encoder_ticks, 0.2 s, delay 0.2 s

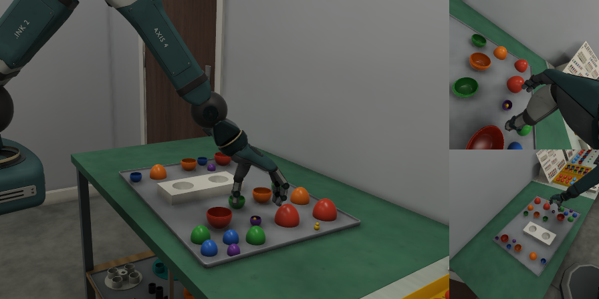R joints 34 31 115 -3 0, 524 -294 74, 0 0 -100, 83 -56 0, 80, tips 16 -1 125, 24 93 126, 6 96 126. Torso joints 599. Base. Camera -111 -878 440, 65 71 -28, 75 -67 3
2434,2399,3360,2009,2050,80,16,-1,125,24,93,126,6,96,126,599,0,0,2048

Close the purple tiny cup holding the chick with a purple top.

2480,2342,3460,1953,2120,48,15,17,125,24,77,126,6,77,126,599,0,0,2048
